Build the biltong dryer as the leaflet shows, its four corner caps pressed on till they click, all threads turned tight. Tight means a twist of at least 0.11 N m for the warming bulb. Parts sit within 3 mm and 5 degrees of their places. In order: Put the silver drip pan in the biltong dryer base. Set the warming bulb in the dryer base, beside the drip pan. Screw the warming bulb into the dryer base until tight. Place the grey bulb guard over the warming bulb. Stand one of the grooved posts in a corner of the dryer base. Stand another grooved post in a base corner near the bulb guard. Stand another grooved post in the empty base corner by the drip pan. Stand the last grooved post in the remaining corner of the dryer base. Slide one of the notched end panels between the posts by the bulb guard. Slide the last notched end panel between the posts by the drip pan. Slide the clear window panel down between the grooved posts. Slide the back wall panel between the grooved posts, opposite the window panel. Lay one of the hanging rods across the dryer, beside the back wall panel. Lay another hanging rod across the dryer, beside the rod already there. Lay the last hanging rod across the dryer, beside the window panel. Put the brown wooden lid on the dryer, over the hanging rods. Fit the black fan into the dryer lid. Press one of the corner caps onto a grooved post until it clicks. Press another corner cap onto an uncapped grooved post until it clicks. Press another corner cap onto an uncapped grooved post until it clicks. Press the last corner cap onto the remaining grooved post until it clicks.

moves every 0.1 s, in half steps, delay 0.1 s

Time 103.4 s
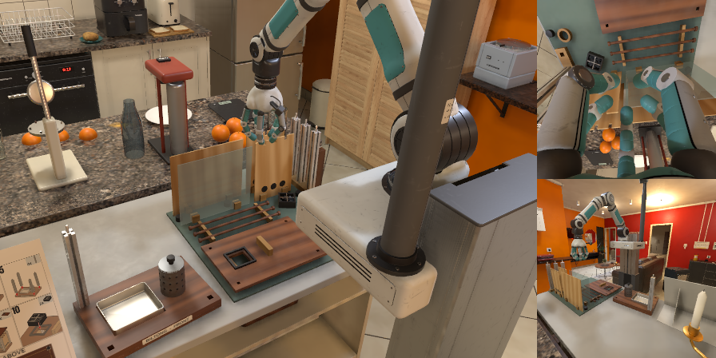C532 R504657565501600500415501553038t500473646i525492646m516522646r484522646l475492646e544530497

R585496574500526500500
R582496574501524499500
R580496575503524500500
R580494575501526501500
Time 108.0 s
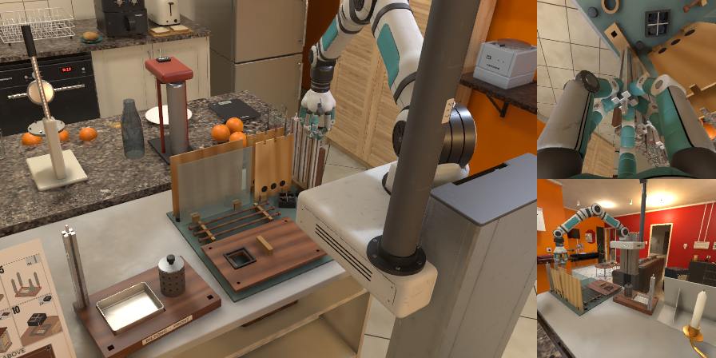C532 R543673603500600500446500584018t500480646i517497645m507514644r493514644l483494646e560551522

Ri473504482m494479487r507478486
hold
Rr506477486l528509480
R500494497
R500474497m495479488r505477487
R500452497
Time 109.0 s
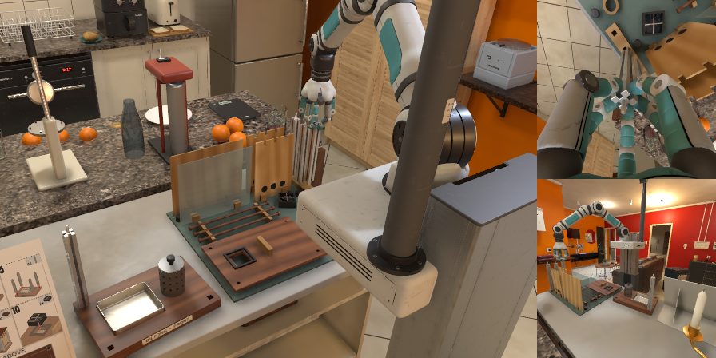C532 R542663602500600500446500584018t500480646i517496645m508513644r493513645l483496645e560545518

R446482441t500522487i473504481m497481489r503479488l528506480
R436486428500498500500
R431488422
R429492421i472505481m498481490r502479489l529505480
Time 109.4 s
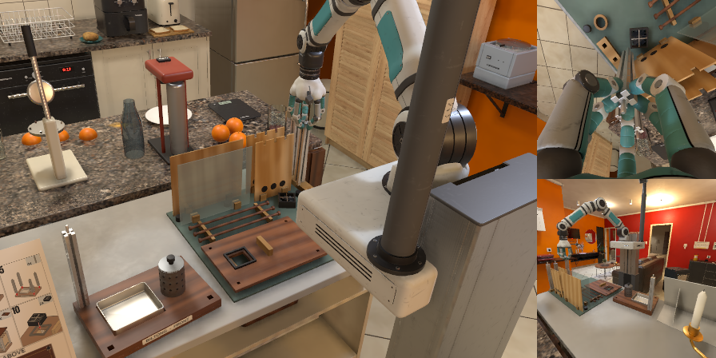C532 R531659591500600501445500583018t500479646i517495645m508513644r493513644l483496645e556537511

R431494419499498501500
R431494419
R432496421500498500500m499481490r501479488
R429496421500498500500
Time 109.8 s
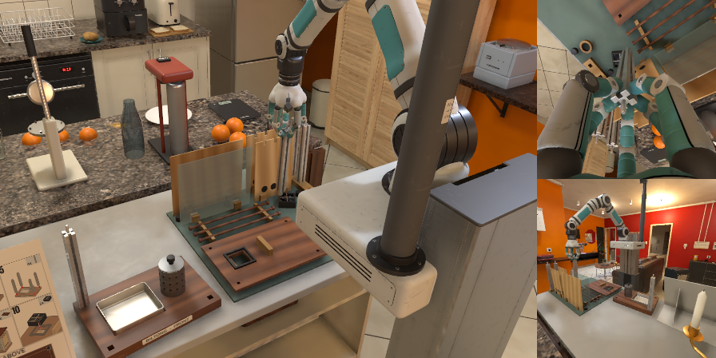C532 R516658574500600501444500583018t500479646i517495645m508513644r492513645l483496645e549531502

R431498419497496500500t500523486i472504480m500482491r500479489l529504480
R432498421
R432500421499498501500
R431498422
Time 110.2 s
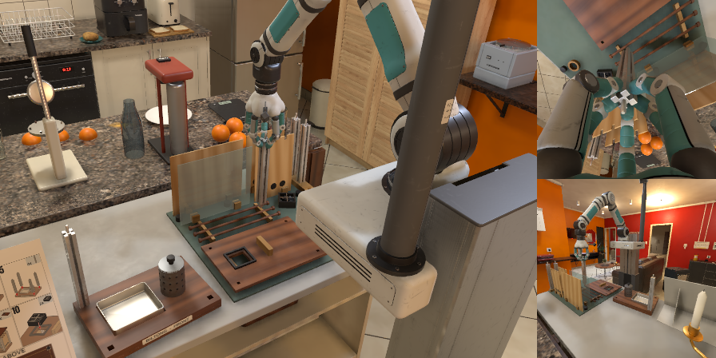C532 R500658557501600500442500582018t500479646i517495645m508513644r492513645l483495645e543528494

R431498422500498500500m501482492r499480490
R431500422
R431502422499498501500
R431502422499498501500
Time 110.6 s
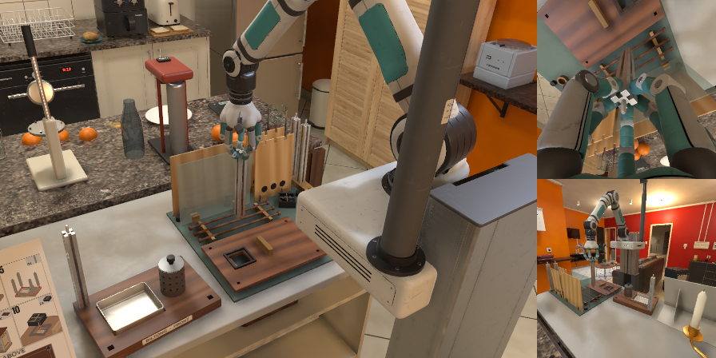C532 R484659540501600501441500581018t500479646i517495645m508513644r492513645l484495645e536526486

R429502424499498501500i471504480m502482492r498480491l529503480
R428504425499498501500
R429506426499498501500
R428508428
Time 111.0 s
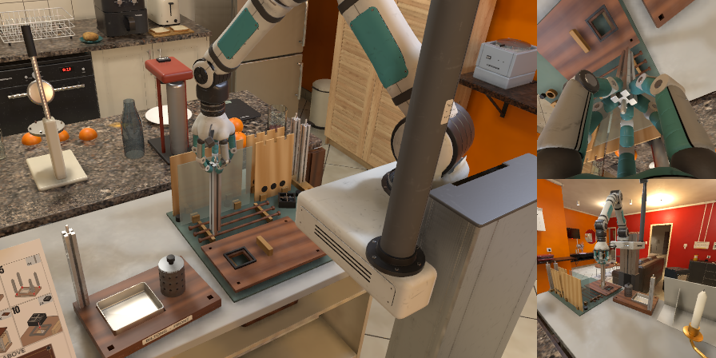C532 R468660523501600500440500580018t500479646i516495645m508513644r492513645l483495646e528528480

R428512433500496500500m503483493r498481491l529502480
R429516440
R444516455
R459512470
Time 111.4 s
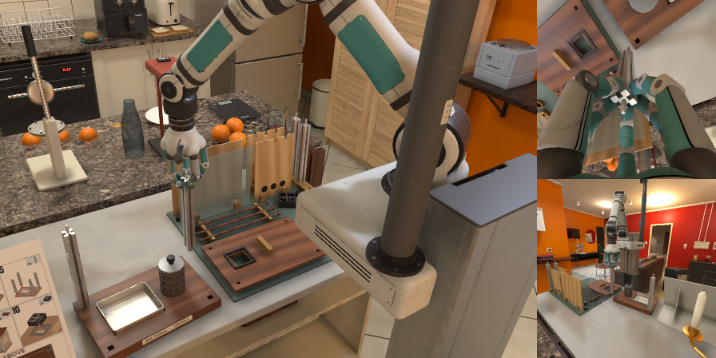C532 R452663509502600500439501579018t500479646i516495645m508513645r492513645l484495646e519533475

R482504487
R499498496500500503500t500524485i471503480l529501480
hold
hold
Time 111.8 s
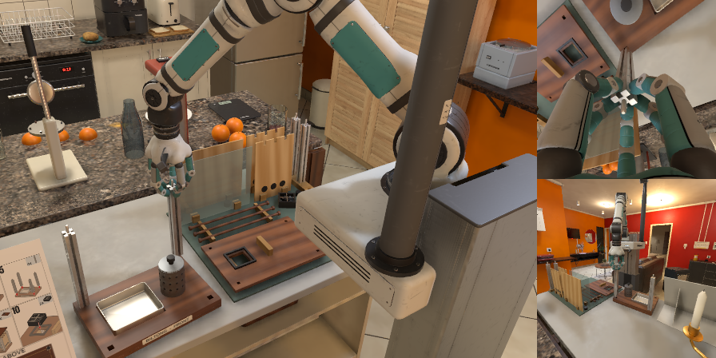C532 R446666505501600500438500579018t500479646i516495645m508513645r492513645l484495646e516535473

Ri471502480m503484493r498482492
hold
hold
R504496501l530500479
hold
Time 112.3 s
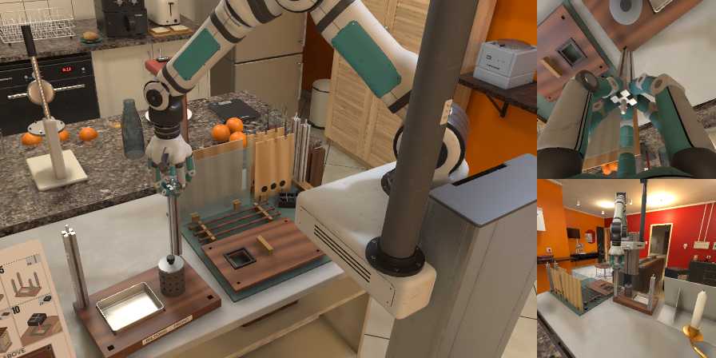C532 R446666505501600500438500579018t500479646i516495645m508513644r492513645l484495646e516535473

hold
hold
R506498497i471501481m503485494r498483493l530499480
R507502496
R506506494
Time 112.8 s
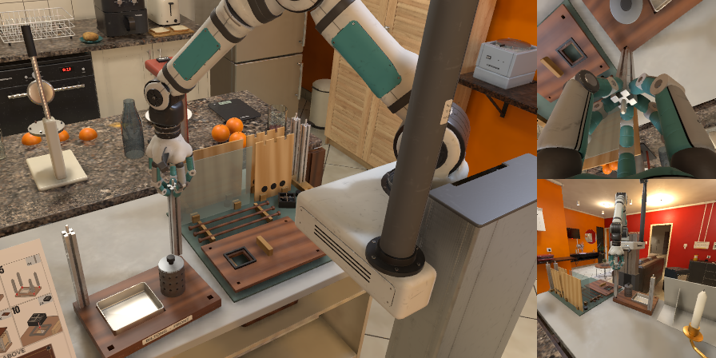C532 R446666505501600500438500579018t500479646i516495645m508513644r492512645l484495646e516535473

R506508494
R506506494
R506506497
R504508499
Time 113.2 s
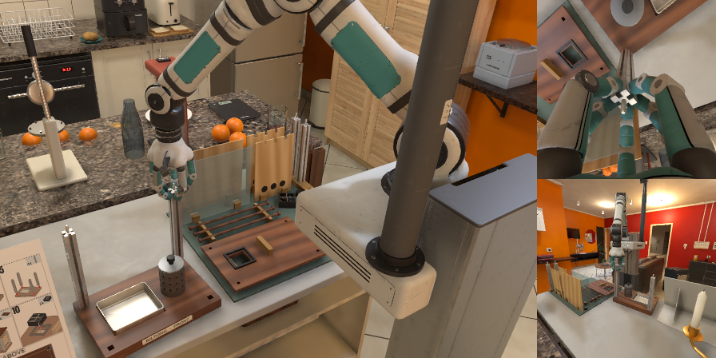C532 R447668504501600500438500579018t500479646i517495646m509513644r492512645l484495646e515536473

R504510499
R503508500t500525484i471501480
R503506500
R503504503499498499500
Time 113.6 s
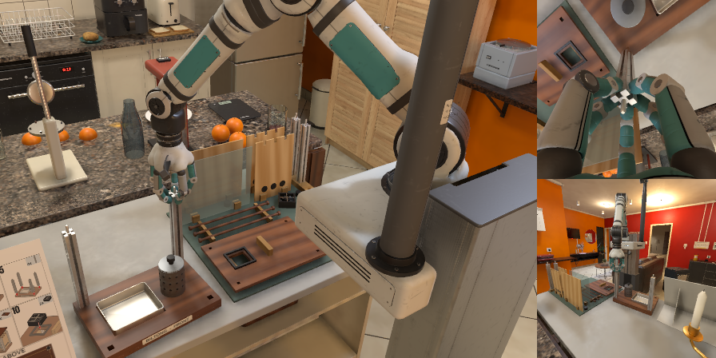C532 R447670504501600500438500579018t500479646i517495646m509512644r492512645l484495646e514537474

R501504504
R501504504497500500500
R501504504497500500500
R501504504497500500500
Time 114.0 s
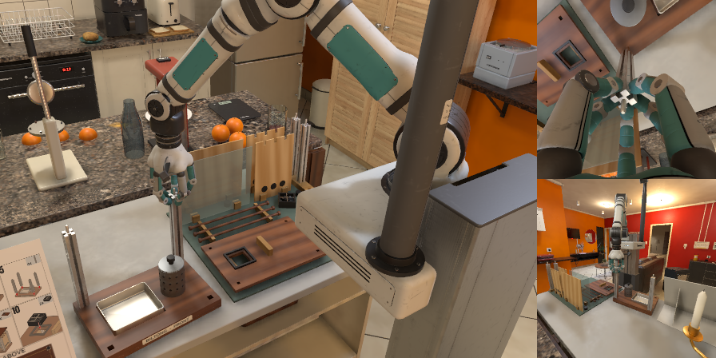C532 R446672505501600499438502578018t500479646i517495646m509512644r492512645l484495646e513539475

R500504503497498500500
R500506503499498499500
R501506501499500499500
R504498499500500500500
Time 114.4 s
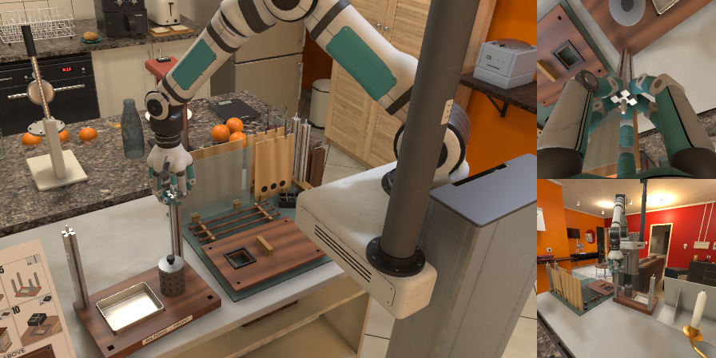C532 R446673506502600498437503578018t500479646i517495645m509512644r492512645l484495645e512540476

R507498496
hold
hold
hold
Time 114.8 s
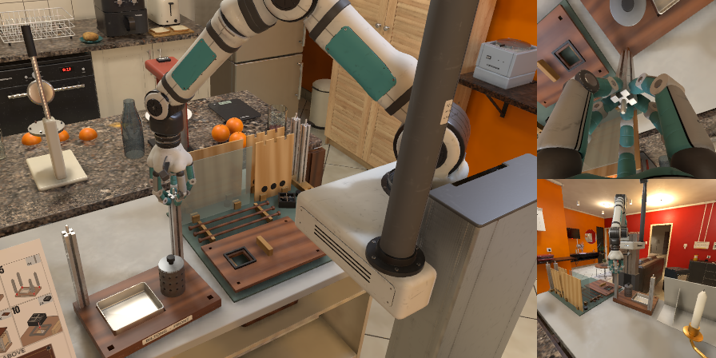C532 R446672506502600498437503578018t500479646i517495645m509512644r492512645l484495646e513540476

hold
R504500499t500517490i481503489m500492497r501491496l519502489
Rt500504498i495500498m501498499r500497499l505500498
Rt500499500i500499500m501500500r499500500l500499500
Ri500499500m501500500r499500500l500499500
Rt500500499i500500499m501500500r499500500l500499500
Rt500500499i500500499m501501500r498501500l500499500
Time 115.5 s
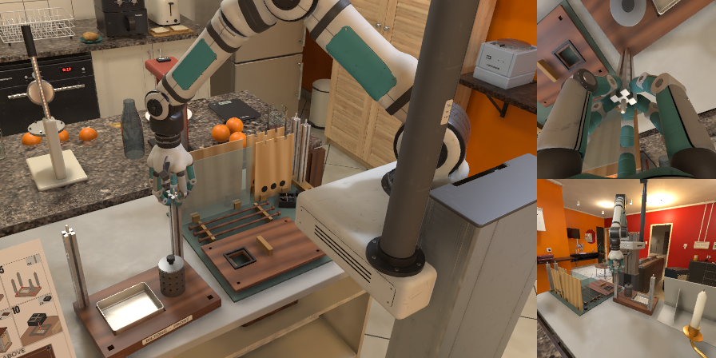C532 R446672506502600498437503578021t500477647i518494646m509514645r492514645l482494646e513540476

Rt500497500i503499500m503503500r497503500l497499500
Rt500497500i503498500m504503500r496503500l497498499
Rt500497500i503498500m503502500r498502500l497498499
Rt500499500i502499500l498499500
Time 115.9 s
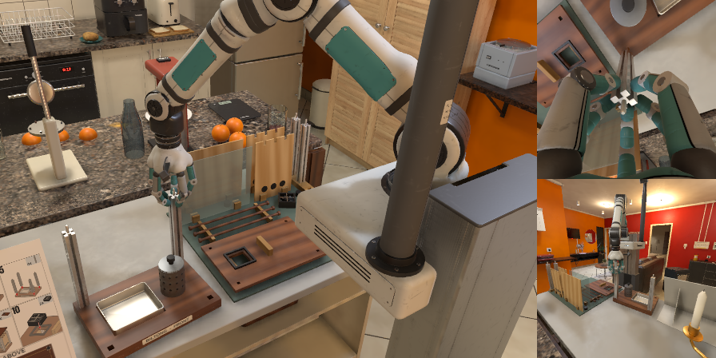C532 R446673506502600497437503578027t500474646i521494646m511516645r489516645l480494646e513540476

Rt500501500i502499500m502503501r497503500l497499500
Ri502500500m502503501r497504501l497500501
Rm502503501
Ri502500501m502502501r498502501
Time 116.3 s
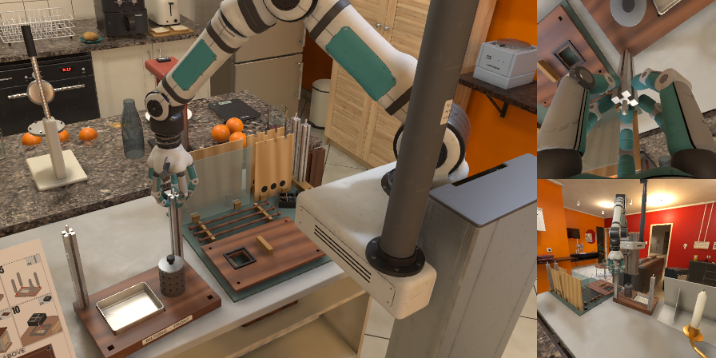C532 R446673506502600497437503578033t500474646i523492646m514519645r486519646l476492646e513540476

Rm501502501
hold
R504490499
R504468499
R504446501t500499500i501499500m501501500r499501500l499499500
R507438504
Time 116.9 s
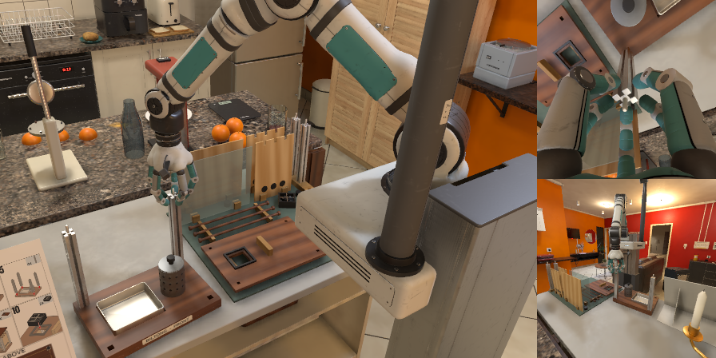C532 R446670506502600498437503578035t500474646i525492647m515521646r485520646l476493646e514538475

R516442513500502500500r499501500
R528452528
R541464547500502500500
R555476564
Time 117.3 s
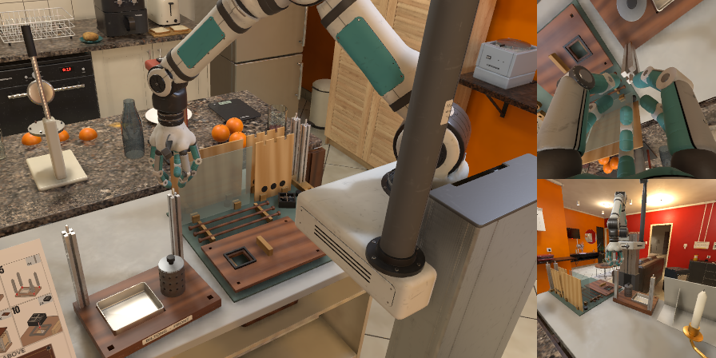C532 R449658509502600498438503578037t500473646i526491647m516522646r484521646l475492646e520532474

R566482575501502499500
R571486582503502500500
R571490582501502501500
R571494582500504500500
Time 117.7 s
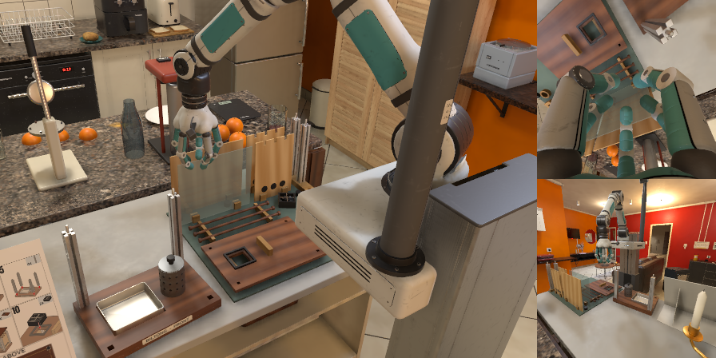C532 R462654525501600498439502579038t500473646i526491647m516522646r484522646l475492646e527529480

R572496584
R572498584503502500500
R572500584503502500500
R572500581
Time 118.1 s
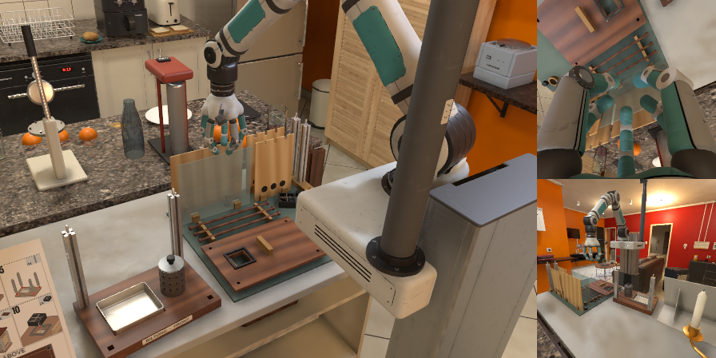C532 R476654543501600498441502580038t500473646i526491647m516522646r484522646l475492646e534528487

R571500582500502500500
R572500584501504501500
R572502584
R572502584501502499500
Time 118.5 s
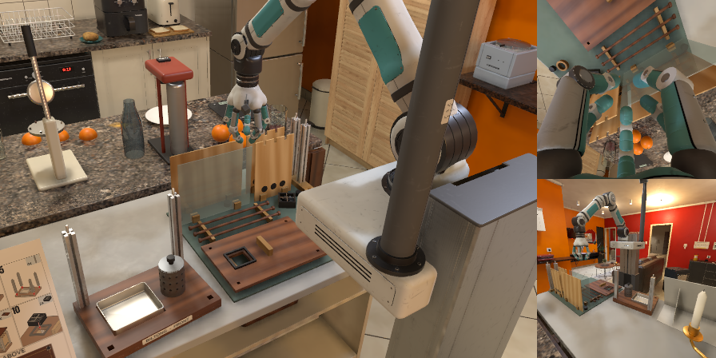C532 R491654561500600498442501581038t500473646i526491647m516522646r484522646l475492646e540531496

R571502582501502499500
R571502582503502500500
R572500581503504500500
R573498582
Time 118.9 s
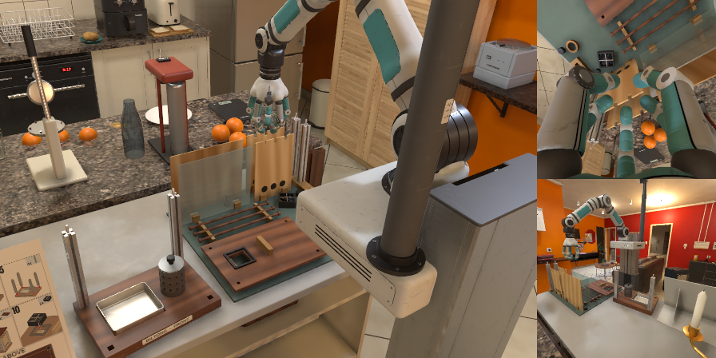C532 R506655579500600499443501582038t500473646i526491647m516522646r484522646l475492646e545535504

R571500582
R571500582501502501500
R572498581
R571496579503504500500
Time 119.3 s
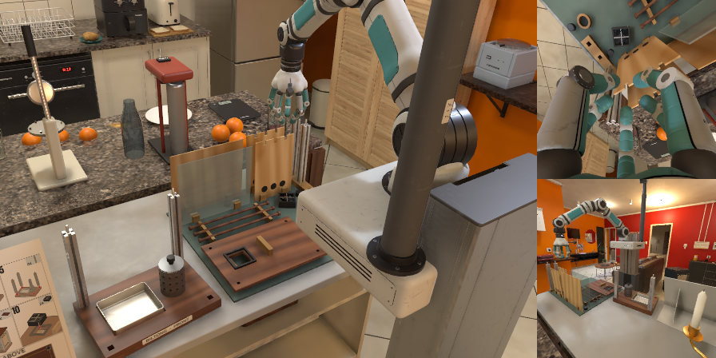C532 R521655597500600499445501583038t500473646i526491647m516522646r484522646l475492646e551543514

R564494572
R549494555
R535494535
R517496514
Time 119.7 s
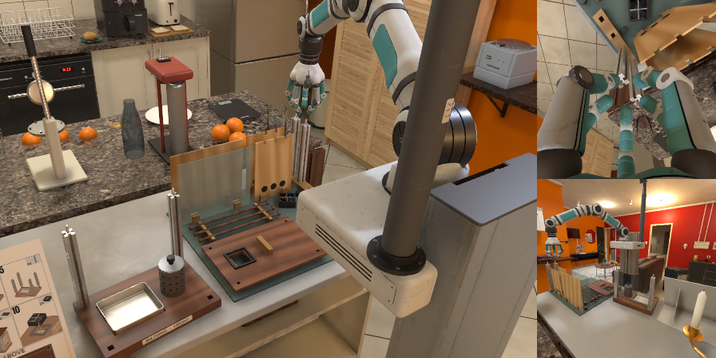C532 R535655613500600500446500584038t500473646i526491647m516522646r484522646l475492646e557552521

hold
hold
hold
hold
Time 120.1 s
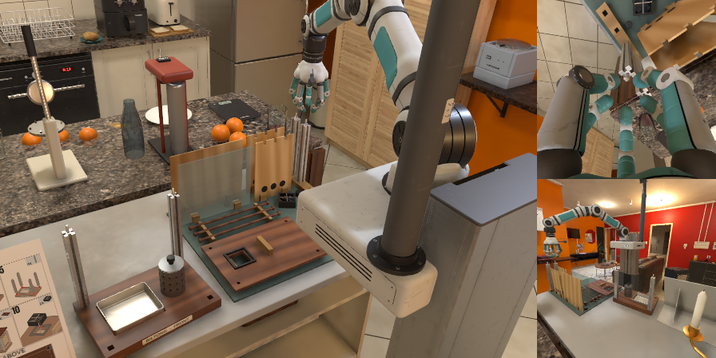C532 R537654615500600500446500584038t500473646i526491647m516522646r484522646l475492646e558553522

R500498497
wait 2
R499518499
R497542497
R497562497
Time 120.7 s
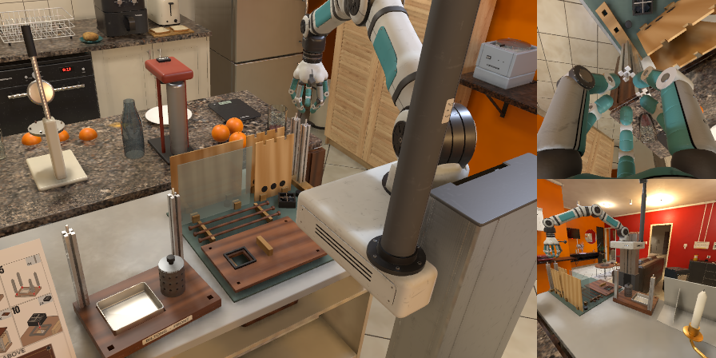C532 R536656615500600501446500584038t500473646i526491647m516522646r484522646l475492646e558554523

R500568497499498501500
R500558497
R503542497
R501522499
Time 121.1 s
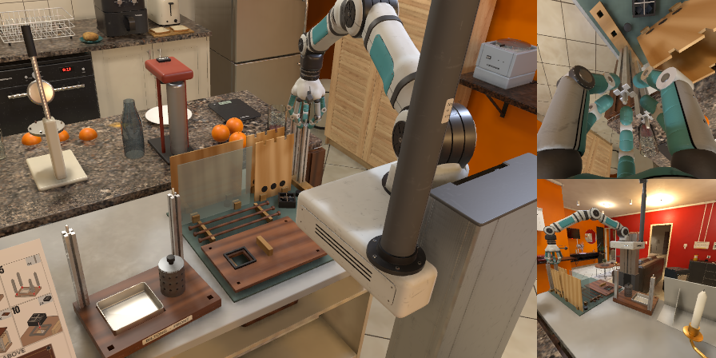C532 R536670615500600499446500584038t500473646i526491647m516522646r484522646l475492646e557561526

hold
hold
Rt500501500i498501500m499499500r501499500l501501500
Rt500504500i495502500m497496500r503497500l504502500
hold
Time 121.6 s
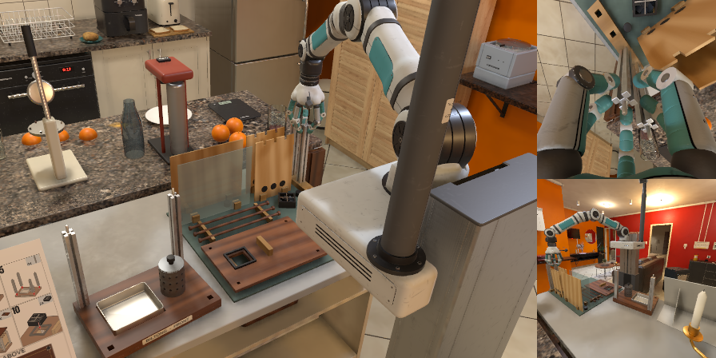C532 R536673615500600500446500584037t500474646i525491647m516522646r484521646l475492646e557563527

Rt500504500i495502500m497496500r503496500l505501500
Rt500504500i495502500m497496500r503496500l505501500
Rt500504500i495502500m497496500r503496500l505501500
Rt500504500i494502500m497496500r503496500l505502500
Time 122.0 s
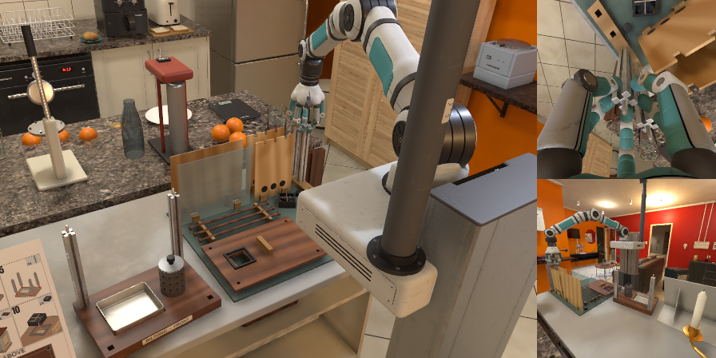C532 R536673615500600500446500584027t500478646i520494647m512517647r487518647l480493647e557563527

Rt500501499i498500499m499498499r501499499l502501499
Rt500508496i488504493m493489493r507490494l512504493
Rt500516491i478507485m487481485r513481486l523507485
Rt500521487i471509479m483476480r516476481l529509479
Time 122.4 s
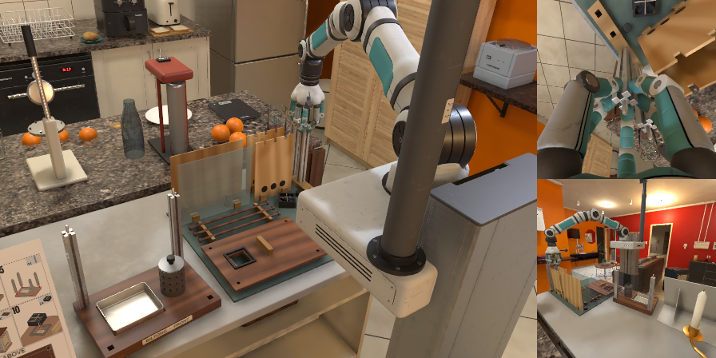C532 R536673615500600500446500584022t500480646i517495647m510515646r490515646l482494647e557563527

Rm487477483r513478483l528508481
Rm490478485r510478484
Rt500520488i473505481m491478485
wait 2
Rm492477485r509478485
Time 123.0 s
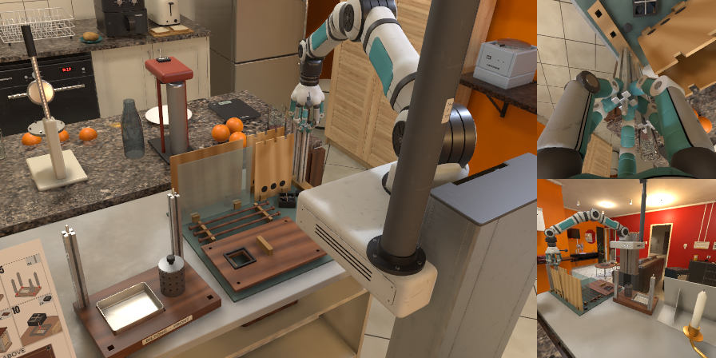C532 R536673615500600500446500584018t500481646i516497646m507514644r493514645l483495646e557563527

hold
Ri472504481m493477486r508478485l527508481
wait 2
Rt500521487m494478486r508479485l527506481
hold
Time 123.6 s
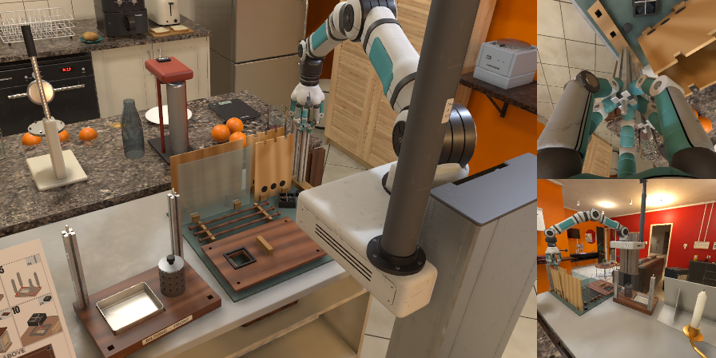C532 R536673615500600500446500584018t500480646i516496646m507513645r492513645l483496646e557563527

R503496497i472504480m495478486r507479486l528506481
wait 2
Rm496478487r506479487
R500496497
R500492497
R501472496m497479488r505479487l528505480
R501450493
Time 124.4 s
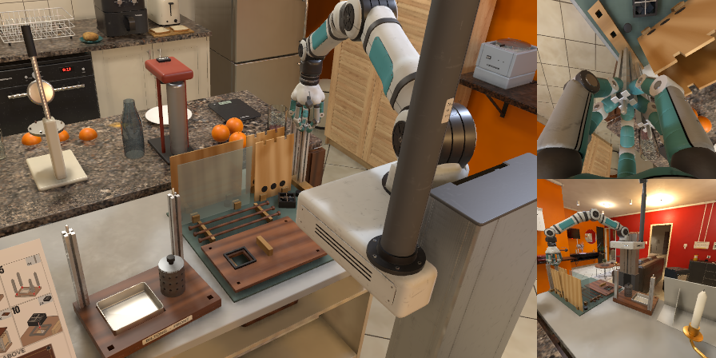C532 R536672615500600499446500584018t500480646i516496646m507513645r492513644l483496646e557563527

R500438477
R497442458t500522486i471504480m498479488r504480488
R490452434
R482460414
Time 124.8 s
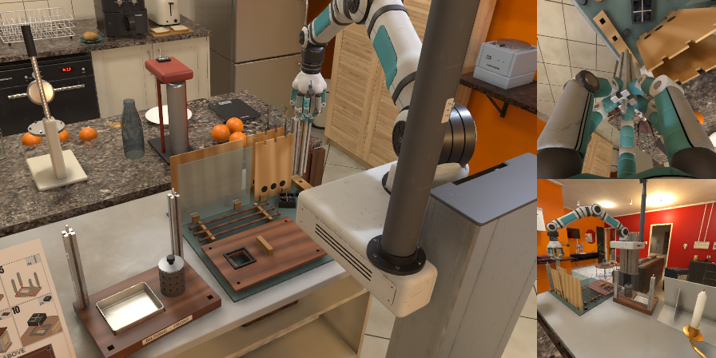C532 R535660609499600500446500584018t500479646i516496646m507513644r492513644l483495645e557552522

R470468402500498500500t500523486m499479489r503480489
R465476400
R459482400499498499500
R456484400m500480490r502481489l529504480
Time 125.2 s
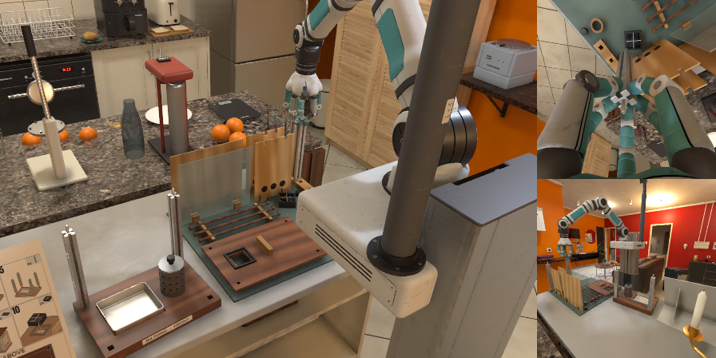C532 R529655588500600501445499583018t500479646i516495646m508513644r492513644l483495645e556536509

R455488401
R455490401499498501500
R452492401
R451494402i471504479m501480490r501481490l528504481
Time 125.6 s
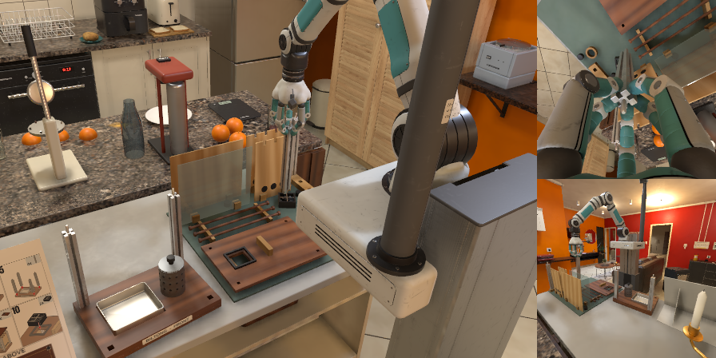C532 R518653567500600501444499583018t500479646i516495646m508513645r492513644l483495645e553526497

R451496402
R449496404
R448496405499498501500t500524485m502480491r500482491
R449498404
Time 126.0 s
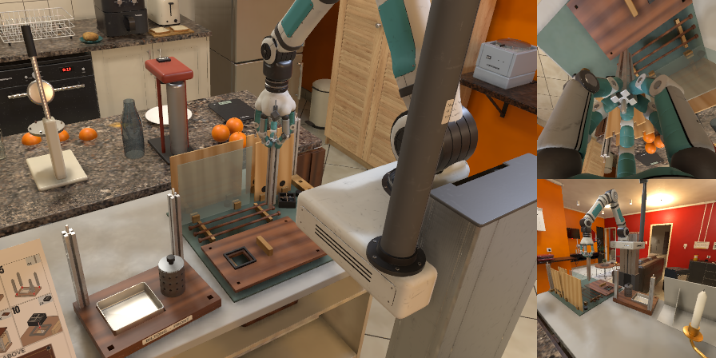C532 R506652546500600501444499583018t500479646i516495646m508513645r492513644l483495645e549520486

R451498405i470503479m502481491l529503480
R449498407497498500500
R446500407
R446502407
